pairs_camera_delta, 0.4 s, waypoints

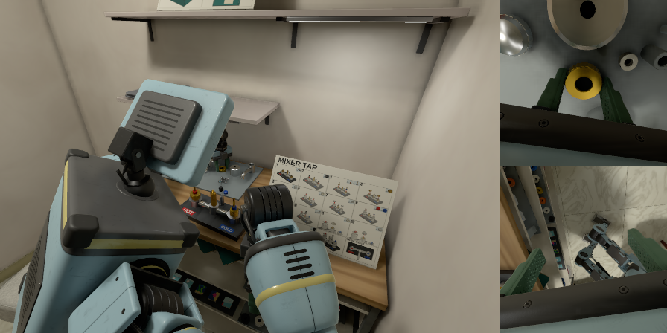R 27 247 508, -2 86 51, -30 48 -83, 110. L -154 10 1289, -1 86 51, 86 -25 45, 44. Base. Camera 687, 1 -86 -51

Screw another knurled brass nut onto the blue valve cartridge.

R: position x=+0 y=+0 z=+0 | L: position x=+0 y=-15 z=-9 rotation rx=+0.0 ry=+0.0 rz=-0.1 grip=-8 | base forward=+0 left=+0 turn_left=+0.0
